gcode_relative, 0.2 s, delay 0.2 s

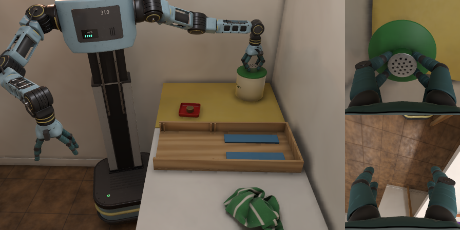R 551 -196 220, 0 0 -100, 0 100 0, 112, tips 19 -66 131, 19 66 131, -19 66 131, -19 -66 131. L 29 767 180, 0 1 -100, 0 -100 -1, 37, tips 19 26 129, 19 -27 130, -19 -27 131, -19 26 130. Base. Camera 1435 85 928, -81 13 -57, 19 98 -4

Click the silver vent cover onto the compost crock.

T1 G91 G1 X0.0 Y-0.6 Z-0.1
T2 G91 G1 X-0.1 Y-0.5 Z-3.8 A0.0 B0.0 C0.0 S22.3
T2 M100 (thumb) 0.4 -1.8 -1.8
T2 M100 (middle) -1.0 -0.1 1.0
